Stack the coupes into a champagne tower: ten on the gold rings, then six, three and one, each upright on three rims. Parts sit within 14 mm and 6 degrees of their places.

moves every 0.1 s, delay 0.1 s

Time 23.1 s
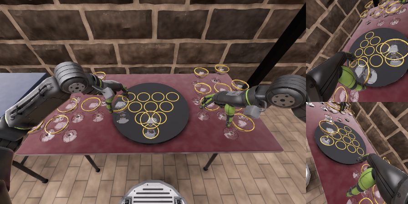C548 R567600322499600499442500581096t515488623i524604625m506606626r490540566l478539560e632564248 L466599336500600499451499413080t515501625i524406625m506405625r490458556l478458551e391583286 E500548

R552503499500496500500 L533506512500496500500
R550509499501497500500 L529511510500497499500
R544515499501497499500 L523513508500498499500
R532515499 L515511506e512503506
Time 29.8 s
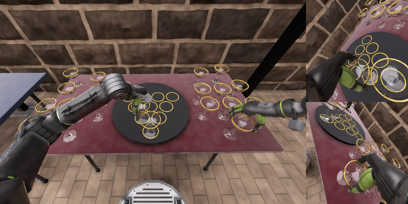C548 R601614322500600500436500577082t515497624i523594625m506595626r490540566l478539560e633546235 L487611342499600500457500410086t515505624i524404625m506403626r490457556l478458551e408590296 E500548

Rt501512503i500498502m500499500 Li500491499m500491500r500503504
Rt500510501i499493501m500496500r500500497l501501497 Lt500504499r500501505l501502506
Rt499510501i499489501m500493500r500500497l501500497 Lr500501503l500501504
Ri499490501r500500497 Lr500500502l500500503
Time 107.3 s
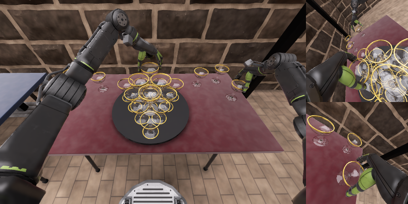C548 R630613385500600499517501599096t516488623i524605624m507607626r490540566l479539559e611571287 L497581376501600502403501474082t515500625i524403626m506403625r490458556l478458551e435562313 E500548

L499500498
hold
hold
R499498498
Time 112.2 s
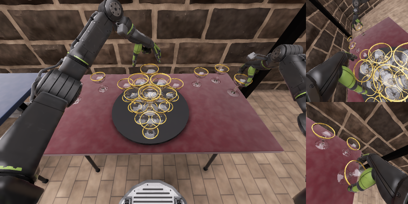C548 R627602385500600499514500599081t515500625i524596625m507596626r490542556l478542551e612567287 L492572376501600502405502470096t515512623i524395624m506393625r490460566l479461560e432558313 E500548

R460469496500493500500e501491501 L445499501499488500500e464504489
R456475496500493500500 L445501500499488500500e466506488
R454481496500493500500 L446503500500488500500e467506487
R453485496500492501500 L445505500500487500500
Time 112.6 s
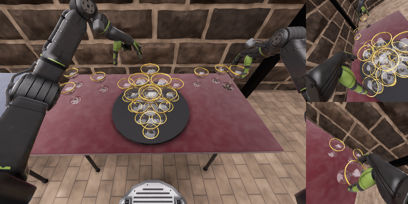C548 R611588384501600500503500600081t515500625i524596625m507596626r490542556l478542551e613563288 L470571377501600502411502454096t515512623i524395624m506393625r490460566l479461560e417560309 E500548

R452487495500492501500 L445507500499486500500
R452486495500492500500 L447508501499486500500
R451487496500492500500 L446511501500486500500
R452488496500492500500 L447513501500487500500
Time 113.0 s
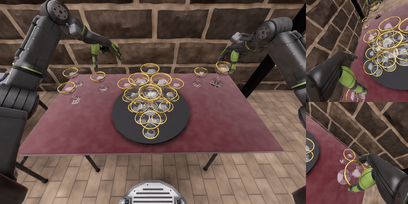C548 R590582382500600500491500600081t515500625i524596625m507596626r490542556l478542551e610563291 L446574378501600501423501437096t515512623i524395624m506393625r490460566l479461560e404562302 E500548

R451487495500492500500 L447514501500486500500
R452487495500492500500e485494513 L449516501500486500500
R453487496500492500500 L449516500500487500500
R452487496500493501500 L448516500500487501500
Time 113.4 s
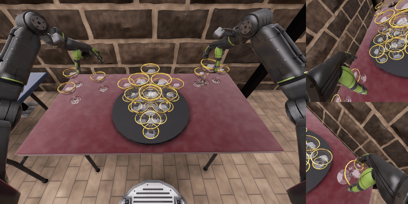C548 R569577381501600500479500598081t515500625i524596625m507596626r490542556l478542551e604562296 L423581379501600501438502422096t515512623i524395624m506393625r490460566l479461560e394566295 E500548

R452488496500493501500 L449517500499487501500
R453488496500493500500 L450518501500487500500
R454490496500493500500 L452522501500487500500
R454493495500493501500 L455526501500488501500
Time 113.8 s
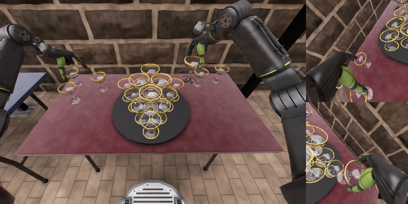C548 R548573380501600500469500595081t515500625i524596625m507596626r490542556l478542551e595560303 L400589380501600500455501411096t515512623i524395624m506393625r490460566l479461560e389568289 E500548

R456502495500494501500 L460530500500489501500
R462510496500495500500 L466531500500491500500
R473513497500496500500e487504505 L475526500500493500500
R484510498 L486518500500496501500e501502500
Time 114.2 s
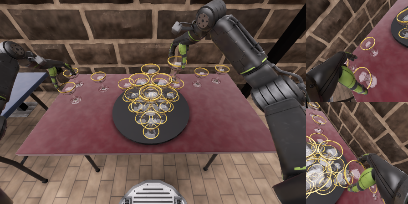C548 R528573379501600500460501592081t515500625i524596625m507596626r490542556l478542551e585560308 L382603381501600500470500405096t515512623i524395624m506393625r490460566l479461560e388570287 E500548

R493504498 L495508499
L499500499
R501499499
Rt500512500i500492501m499496500r500501500
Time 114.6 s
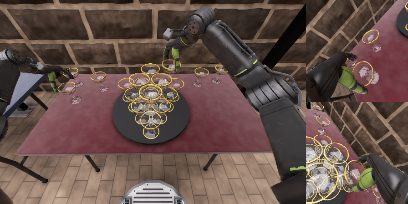C548 R523577378501600500458500591081t515500625i524596625m507596626r490542556l478542551e583561308 L377608381501600500474500404096t515512623i524395624m506393625r490460566l479461560e388571287 E500548

hold
hold
R502498499 L503498499
R503499499 L504498499
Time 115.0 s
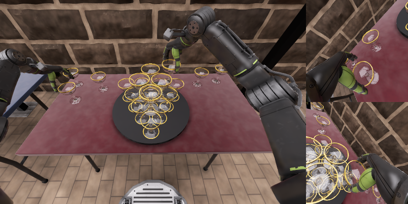C548 R524577379501600500458500591080t514501625i524596625m506595625r490543556l478542551e583561308 L378608381500600500474500404096t515512623i524395624m506393625r490460566l479461560e388571287 E500548

hold
hold
hold
hold
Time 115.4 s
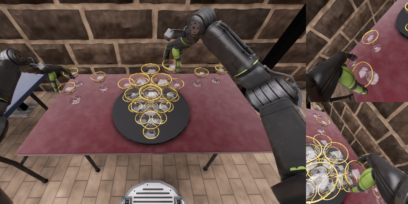C548 R524577379500600500458500591080t514501625i524596625m506595625r490543556l478542551e584561308 L378608381500600500473500404096t515512623i524395624m506393625r490460566l479461560e388571287 E500548

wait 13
Rt502512501
hold
hold
hold
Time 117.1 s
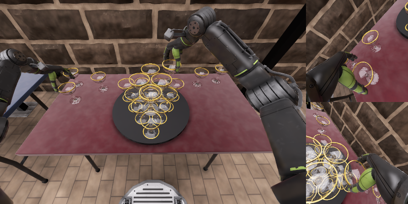C548 R524577379500600500458500591080t515501625i524596625m506595625r490543556l478542551e584561308 L378608381500600500474500404096t515512623i524395624m506393625r490460566l479461560e388571287 E500548

hold
hold
R499502496500499500500 L500504498
R497505493500499499500 L500510497501499500500
R497507494t500512501 L500512497
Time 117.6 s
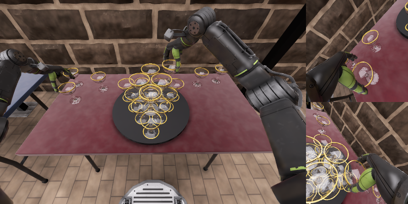C548 R524577378501600500458500591080t515500625i524596625m506595625r490543556l478542551e584561308 L378609381500600500473500404096t515512623i524395624m506393625r490460566l479461560e388571286 E500548

R498507496500500499500 L500511498
R500505498 L501508498
R501502499 L502505499500500501500
R501500499 L501501499
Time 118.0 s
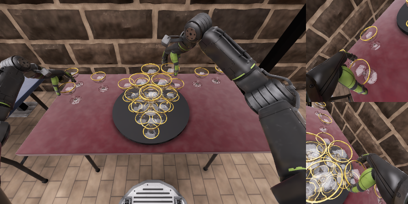C548 R522581377502600500458501591080t515500625i524596625m506595625r490543556l478542551e584563308 L378615380501600501474501403096t515512623i524395624m506393625r490460566l479461560e387574285 E500548

hold
hold
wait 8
Rt499512501i499492501m500496500
hold
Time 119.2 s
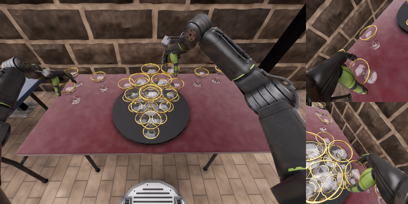C548 R522581377502600500458501591080t515500625i524596625m506595625r490543556l478542551e584563308 L378615380500600500474500403096t515512623i524395624m506393625r490460566l479461560e387575285 E500548

hold
hold
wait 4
R501499499t501508501i500495501m500497500 Lt500490501i500511501m500509500
Rt500502500i500499500m500499500 Li500515501m500513500
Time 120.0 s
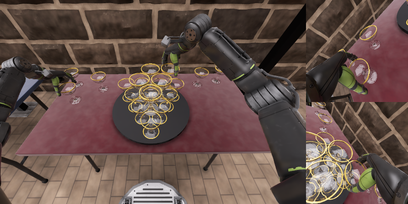C548 R522581377502600500458501591080t513500625i524596625m506595625r490543556l478542551e584563308 L378615380500600500474500403096t515512623i524395624m506393625r490460566l479461560e387575285 E500548

Rt500499500i500502500m500502500 Lt500491501m500512500
Rt500497500i500504500m500504500 Lt500493500i500497500m500505500
Rt500493500m500507500r500500501l500499501 Lt500496500i499501500
Rt501489498i500508499m500510500r500498503l501498503 Lt500491501i499506500m500503500r500500499l500500499
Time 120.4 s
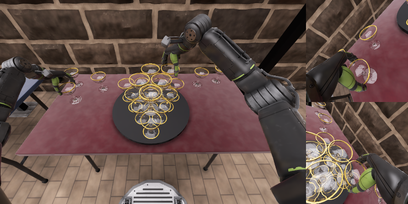C548 R522581377502600500458501591087t513497624i524600625m506598625r490543556l478542551e584563308 L378615380500600500474500403083t515502624i524403625m506405625r490460566l479461560e387575285 E500548

Ri500506499m500507500r500499503l501498506 Lt500489501i499513500m500507500r500500497l500500497
Rt501496499r500498506l500499503 Lt500484501m500509500
Li500509501r500500497l501500497
Rr500500504l500500502 Lm500507500r500500497l501499497
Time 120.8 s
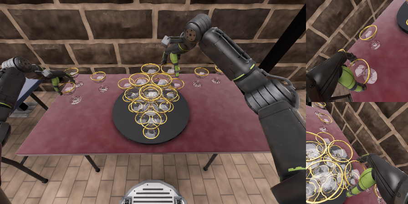C548 R522581377502600500458501591096t514488623i524606624m506606626r490541561l478540555e584563308 L378616380500600500474500403080t515501624i524407625m506406625r490460563l479461557e388575285 E500548

Rr500500502
Rr500500502 Lt501484501i499509501r500500497l500500498
Rl500500502 Lr500500497l500500498
Rr500500502
R501497498r500499501 L501494499
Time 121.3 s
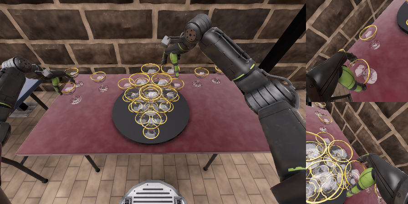C548 R522581377502600500458501591096t515488623i524606624m506606626r490541565l478540558e584563308 L378616380500600500474500403080t515501624i524407625m506406625r490460559l479461554e388575285 E500548

R501492498 L501485498r500499498l500499498
R502485499l501499501 L503473497
R503480499 L508459496500501500500
R505480499 L514452493r499499499l500499499
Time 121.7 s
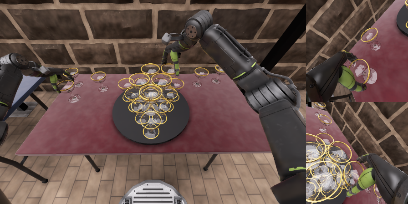C548 R523578377502600500458501591096t515488623i524606624m506606626r490540566l478540559e584561308 L378610380500600500474500403080t515501624i524407625m506406625r491460557l479460552e387573285 E500548

R510483499 L522453489500502500500
R518490499500501500500 L529457486
R526497500 L535461484500502500500r500498500e494492494
R530503500500501501500 L539466482500502500500e494491495
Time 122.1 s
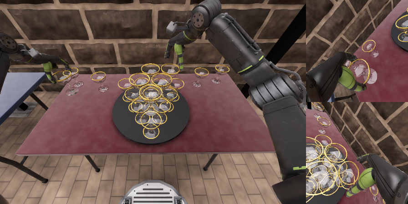C548 R527571377502600500458501591096t515488623i524606624m506606626r490540566l479539560e585558308 L387590376500600501472500404080t515501624i524407625m506406625r490459556l478459551e384568283 E500548

R533506500 L542470481499503499500
R535508501500501500500 L543473480
R535508501500502500500 L543474481500502499500
R535508500 L543474481500503500500
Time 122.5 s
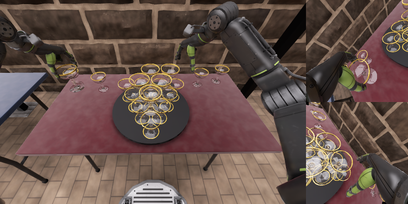C548 R541574377502600500459501591096t515488623i524606624m506606626r490540566l479539560e593561304 L404578368500600500469500405080t515501624i524407625m506406625r490457556l478459551e382565281 E500548

R535509500501501500500 L544473480
R534509500501501500500 L544474480500502500500
R533511500500501501500 L544474480500503499500
R533513501500502501500 L543474480499503499500
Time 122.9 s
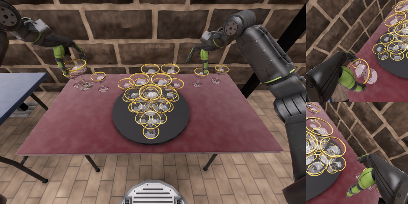C548 R556579378501600500461500592096t515488623i524606624m506606626r490540566l479539560e601564298 L423566360500600501466501406080t515501624i524407625m506406625r490457556l478459551e384563284 E500548

R532516501 L543474481499502500500
R530518500500501500500e513505488 L543474481500502500500
R528520500500501500500 L543474480500503500500e517480518
R527522500500502500500 L544474479e514471513
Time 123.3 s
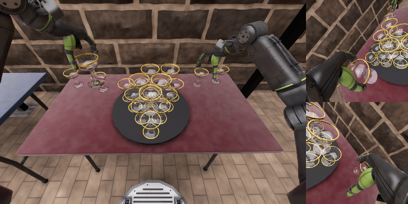C548 R569586378500600500463500593096t515488623i524606624m506606626r490540566l479539560e607567293 L442556351500600500463500407080t515501624i524407625m506406625r490457556l478459551e390558292 E500548

R524524500 L544475479500502499500e513467510
R520524499 L543480480500502499500e515472510
R515523499500501500500 L541493481499502500500e514480509
R512519500 L536504483e514489509
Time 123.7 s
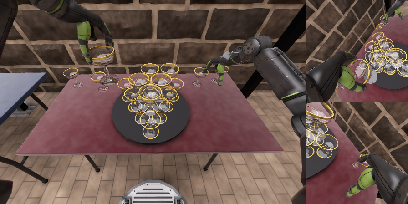C548 R580597379500600500465500594096t515488623i524606624m506606626r490540566l479539560e611571288 L461546343500600500460500409080t515501624i524407625m506406625r490457556l478459551e396545297 E500548

R508514500 L526510487500501499500e509498506
R504509499 L516510492e505503504
L506505496
R499499499
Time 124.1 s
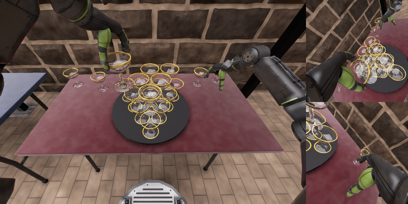C548 R584604379500600500466501594096t515488623i524606624m506606626r490540566l479539560e612573286 L473549337500600500458500409080t515501624i524407625m506406625r490457556l478459551e400542300 E500548

hold
L499498499
hold
Lt502484502i500509501r500500499
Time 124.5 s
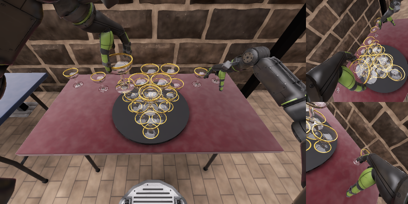C548 R584604379500600500466500594096t515488623i524606624m506606626r490540566l479539560e612573286 L474550337500600500458500409080t515501624i524407625m506406625r490457556l478459551e401543300 E500548

R498498499 L498499499
L497499499
hold
hold
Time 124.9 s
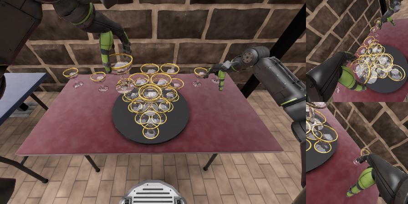C548 R584604379500600500466500594096t515488623i524606624m506606626r490540566l479539560e612573286 L474550337500600500458500409080t516501625i524406625m506406625r490457556l478459550e400543300 E500548

hold
B502500500
B509500500
R499499500 B520501500
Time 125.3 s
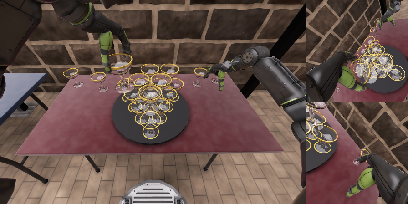C548 R584604379500600500466500594096t515488623i524606624m506606626r490540566l479539560e612573286 L473550337500600500458500409080t516501625i524406625m506406625r490457556l478459550e400543300 E500548

B533502500
R499502504500500500500 L499501504 B543502500
Lt500484501m499507500 B549502499
R499500501 B550503499
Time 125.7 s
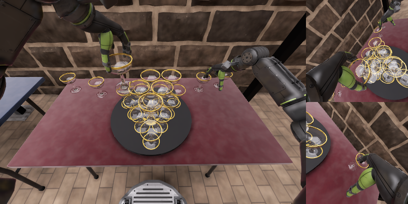C548 R584604379500600500466500594096t515488623i524606624m506606626r490540566l479539560e612573284 L474550337500600500458500409080t516501625i524406625m506406625r490457556l478459550e400543298 E500548

B548503500
B543502500
B534502500
B523501500
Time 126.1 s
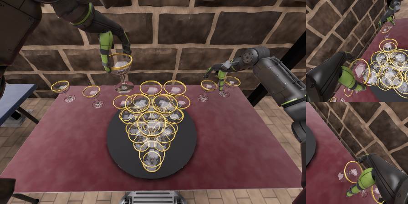C548 R584604378500600500466500594096t515488623i524606624m506606626r490540566l479539560e612573283 L474550336500600500458500409080t515501625i524406625m506406625r490457556l478459550e400543297 E500548

B510500500
hold
hold
hold
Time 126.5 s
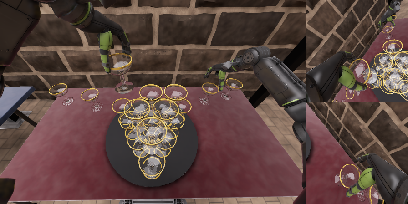C548 R584604378500600500466500594096t515488623i524606624m506606626r490540566l479539560e612573285 L474549336500600500458500409080t515501625i524406625m506406625r490457556l478459550e400543300 E500548

hold
Lt499484501i500510501m500507500
hold
hold
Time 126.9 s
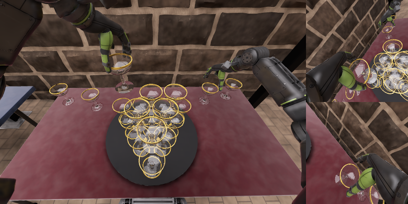C548 R584604379500600500466500594096t515488623i524606624m506606626r490540566l479539560e612573286 L474550337500600500458500409080t515501625i524406625m506406625r490457556l478459550e400543300 E500548

hold
hold
R499503499 L500517499
R499507499 L500535500
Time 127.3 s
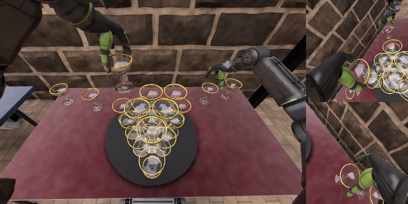C548 R584604379500600500466500594096t515488623i524606624m506606626r490540566l479539560e612573286 L474550337500600500458500409080t514501624i525406625m506406625r490457556l478459550e400543300 E500548

R499509499 L500542500500500501500t502484501i499510501
R499508499 L499540500
R500508499 L500540499
R500507499 L500537499
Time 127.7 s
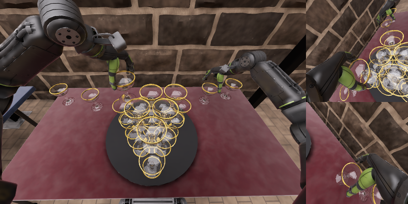C548 R584608379500600500466500594096t515488623i524606624m506606626r490540566l479539560e612575285 L474569337499600500458500409080t515501625i524406625m506406625r490457556l478459550e397553298 E500548

R499507499 L502526498
R499507499 L504515497500500501500
R500506499 L504509497
R500505499 L503508497
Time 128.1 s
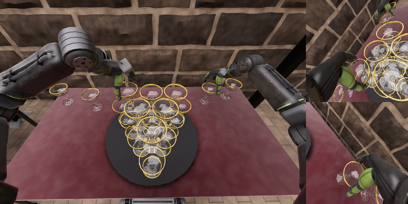C548 R584612379500600500466500594096t515488623i524606624m506606626r490540566l479539560e612577285 L475580336499600500458499409080t515501625i524406625m506406625r490457556l478459550e396560297 E500548

R499503499 L501506498
R499502499 L500503499
hold
L499499499
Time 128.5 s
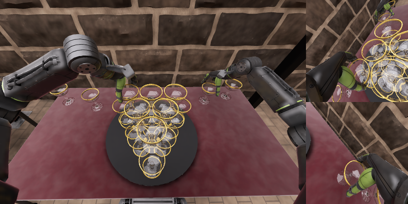C548 R584614379500600500466500594096t515488623i524606624m506606626r490540566l479539560e612577284 L476583336498600500458499409080t515501625i524406625m506406625r490457556l478459550e396561297 E500548

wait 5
L499500499
hold
hold
Lt500489501i499508501m500505500
Lt500496500i500503500m500502500
Lt500501500i500499500m500499500
Lt500503500i500497500m500497500
Lt500504500i500495500m500495500
Lt500510499i500489499m500488500r500500503l501502502
Lt500508499i500492499m500490500r500501504l500502505
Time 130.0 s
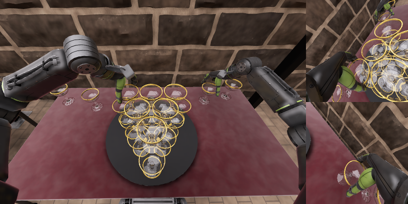C548 R584614379500600500466500594096t515488623i524606624m506606626r490540566l479539560e612577284 L476583336498600500458499409087t515505624i524403625m506403625r490457556l478459550e396561297 E500548

Li500495499m500494500r500502507l500501504
Lr500501504l500501506
Lr500500504
Lr500500502l501500504
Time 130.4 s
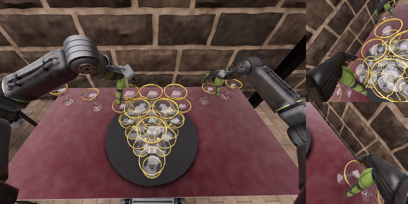C548 R584614379500600500466500594096t515488623i524606624m506606626r490540566l479539560e612577284 L476583336498600500458499409096t515512623i524396625m506394626r490459562l478460555e396561297 E500548

Lr500500502l501500502
Lr500500502
Lr500500502
Lr500501501
Lr500501501
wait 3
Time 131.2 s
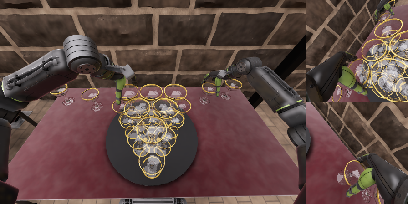C548 R584614379500600500466500594096t515488623i524606624m506606626r490540566l479539560e612577284 L476583336498600500458499409096t515513623i524396625m506394626r490460566l479461559e396561297 E500548

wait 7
Rt500506501i499493501m500493499
Rt500511501i499488501m500488499
Rt500512501i500486501m500488500
Rt500503500i500499500m500499500
Rt500505502i500500501m500501501r500501499l500500499
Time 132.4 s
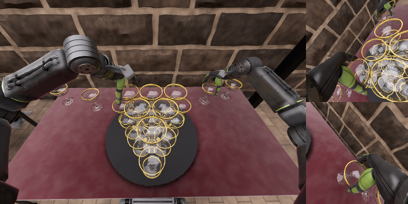C548 R584614379500600500466500594083t515497624i524595625m506595625r490540566l479539560e612577284 L476583336498600500458499409096t515513623i524396625m506394626r490460566l479461559e396561297 E500548

Rt501511502i499498501m500498500r500500497l500500497
Rt501513502i499494501m500495500l501500497
Rt501513501i499491501m500494500r500500497
R499496499i499490501m500494500r500500497l501501498 L499498499
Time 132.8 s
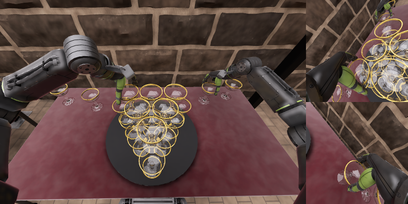C548 R584614379500600500466500594082t515500625i524597626m506596625r490540563l479539557e612577284 L476583336498600500458499409096t515513623i524396625m506394626r490460566l479461559e396561297 E500548

R499487499m500494500r500500497l500500498 L499493499
R499474499i500492501r500500497l500500498 L499487499
R497460497t500513501r500500497l500500498 L499482499
R494451494500499500500 L497480500
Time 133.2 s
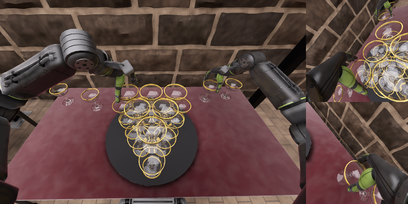C548 R583607379500600500466500594081t515499625i524596626m506595625r491540560l479539554e612576285 L475579336498600500458499409096t515513623i524396625m506394626r490460566l479461559e396560297 E500548

R489448490i499493501r500501498l500501498 L492483502
R484450487500499500500 L487490505
R480452484500499500500 L481497508500499500500e487498490
R477454480r499501499l500501499e500482504 L477503510
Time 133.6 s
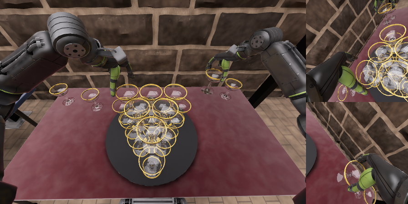C548 R578585374500600500464500593081t515499625i524596626m506595625r491541558l479540552e612568287 L472574338498600500458499409096t515513623i524396625m506394626r490460566l479461559e395557297 E500548

R474457477500499500500e499481505 L473508512500499499500
R472460476 L471511513500499499500
R470464475499499500500r500501499l500501499 L471511513
R468465473 L471511513500499500500
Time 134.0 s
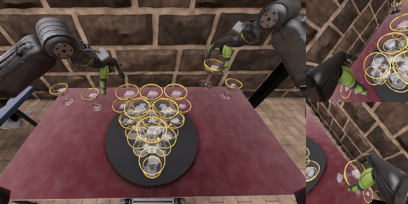C548 R567567365500600500463500593081t515499625i524596626m506595625r490541557l478541552e612561289 L460578344499600499460499409096t515513623i524396625m506394626r490460566l479461559e388559291 E500548

R467467472500498500500 L471512513500498500500
R467468472 L471511513
R466469471 L471511514501499500500
R465471470500499500500e486478511 L472511514501499500500
